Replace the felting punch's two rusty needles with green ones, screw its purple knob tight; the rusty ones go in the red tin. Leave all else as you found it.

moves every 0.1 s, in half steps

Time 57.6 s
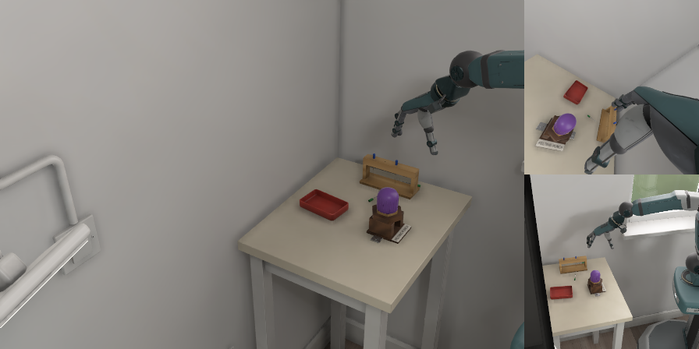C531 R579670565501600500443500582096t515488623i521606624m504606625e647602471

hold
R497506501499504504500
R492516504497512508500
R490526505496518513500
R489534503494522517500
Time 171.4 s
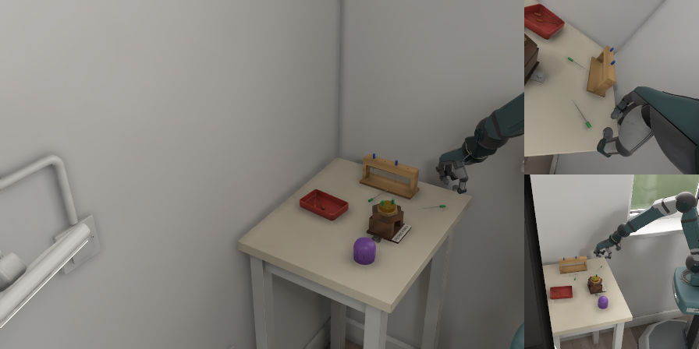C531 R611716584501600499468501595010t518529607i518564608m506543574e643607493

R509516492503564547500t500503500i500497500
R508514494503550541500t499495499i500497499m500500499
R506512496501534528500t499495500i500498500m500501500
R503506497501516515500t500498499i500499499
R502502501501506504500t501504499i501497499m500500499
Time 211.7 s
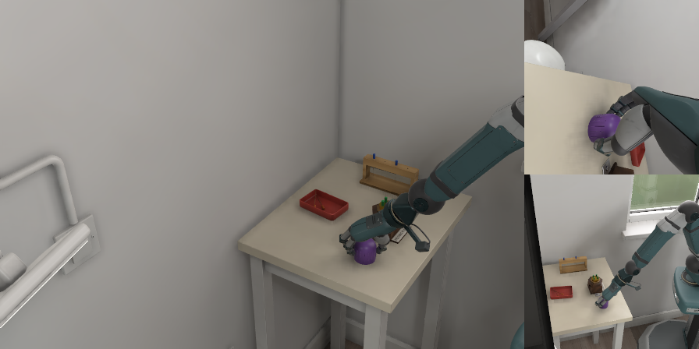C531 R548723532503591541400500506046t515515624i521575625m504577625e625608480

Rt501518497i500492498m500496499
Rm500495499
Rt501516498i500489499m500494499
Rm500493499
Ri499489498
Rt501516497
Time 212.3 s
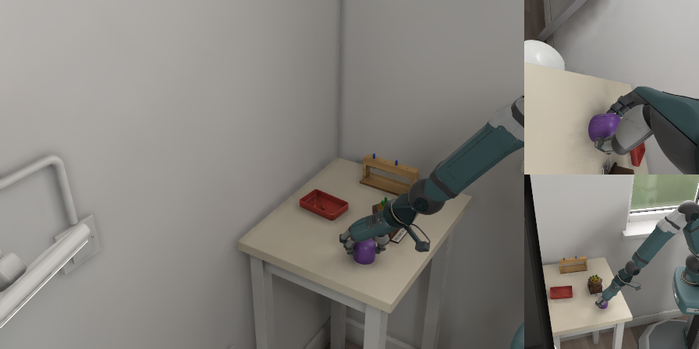C531 R548723532503591541400500506044t515517624i521575626m504576625e625608480

R500494500
R500470500
R500440500
R502416501
R503408503
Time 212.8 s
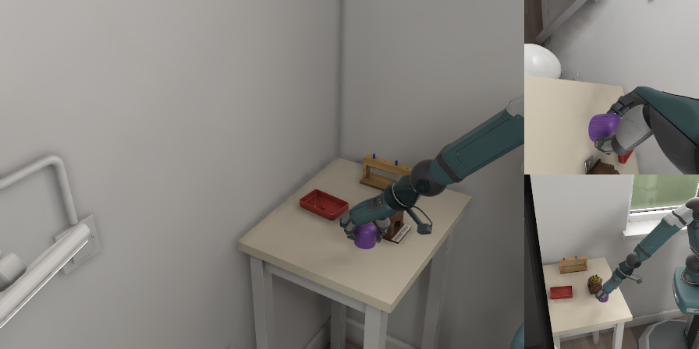C531 R548709532502591541400500506043t515517624i521575625m504576625e632605476

R508420513500504500500
R514438528500508500500
R527462547500512500500
R536478562500516500500
R546492576500520500500
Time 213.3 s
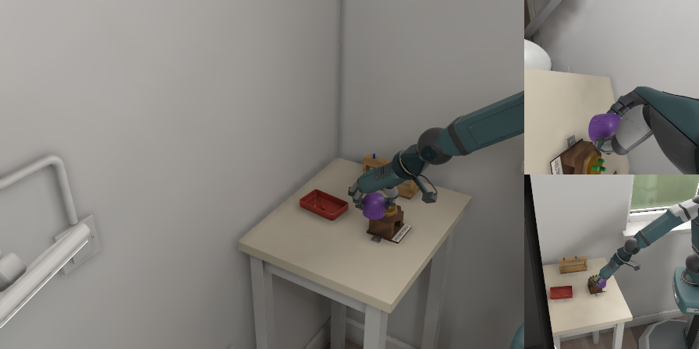C531 R554697543507591541401500517043t515517624i521575625m504576625e640603473

R550500584500522500500
R548502579500520500500
R539502566500516500500
R527508545503510499500
R517512525
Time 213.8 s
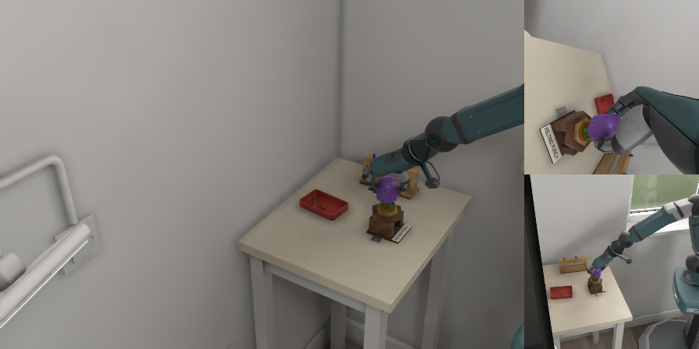C531 R564698559512591539405500530043t515517624i521575625m504576625e639603477

R509508511500502500500
R504502506500502500500
hold
hold
R500512500
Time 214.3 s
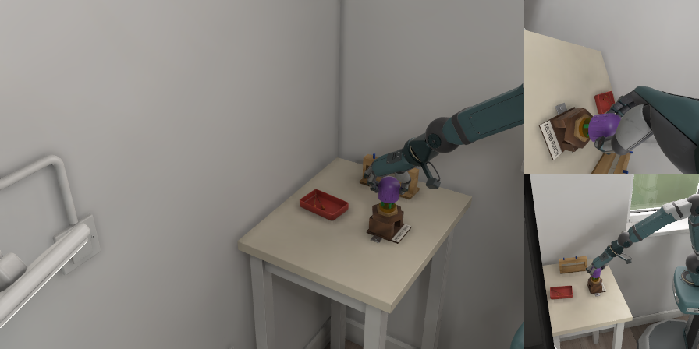C531 R565699560513591539405500531043t515517624i521575625m504576625e639604478

R500522500
R500524500
R500518500
R500514500
R500514500
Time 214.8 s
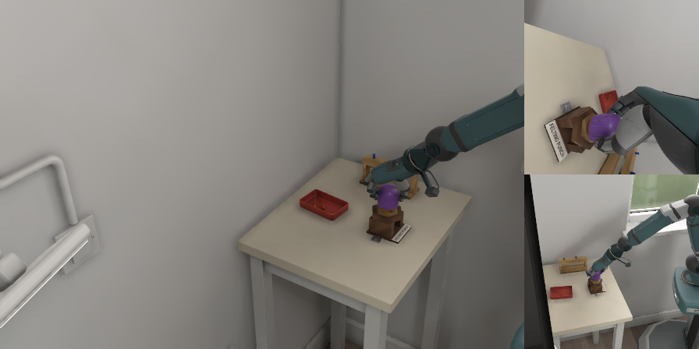C531 R565704560513591539405500531043t515517624i521575625m504576625e637604480

hold
hold
R500504500493506502500
R499504502488512504500
R501500504488516504500
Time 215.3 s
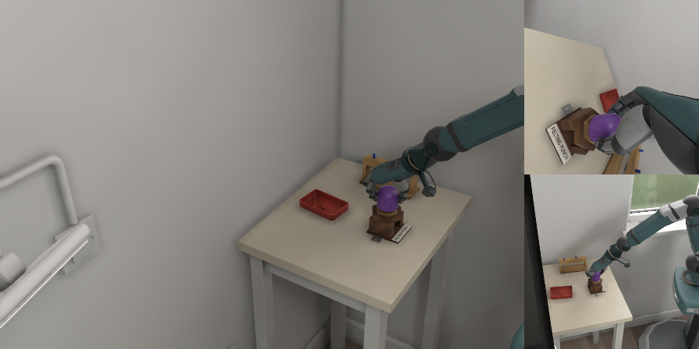C531 R565705560513593534407499537043t515517624i521575625m504576625e636605481

R501498503485516506500
R501500503487516506500
R501500503487516506500
R501500503487516506500
R501500503487516506500
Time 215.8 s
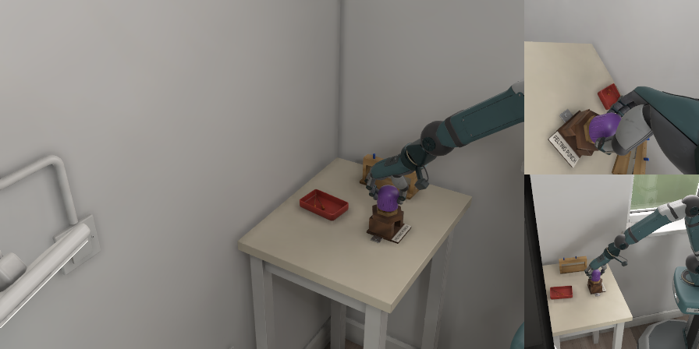C531 R565705560512597521414500551043t514517624i521575625m504576625e635605482

R501500503487522508500
R503500505484528511500t503517497
R503500505481532513500
R503500505482532515500
R503500503484532516500
